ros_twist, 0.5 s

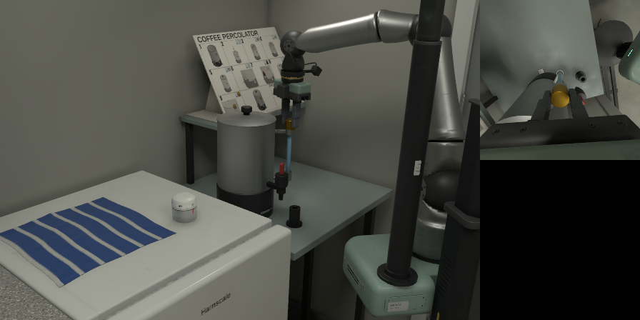R 405 293 281, 0 0 -100, -88 -47 0, 31. Base. Camera -1017 660 686, 93 -14 -34, -15 -99 1

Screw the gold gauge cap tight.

twist: {linear: {x: -0.002, y: 0.000, z: -0.001}, angular: {x: 0.00, y: 0.00, z: -2.14}}
gripper: {position: 0.000}
cmd_vel: {linear: {x: 0.000, y: 0.000}, angular: {z: 0.000}}
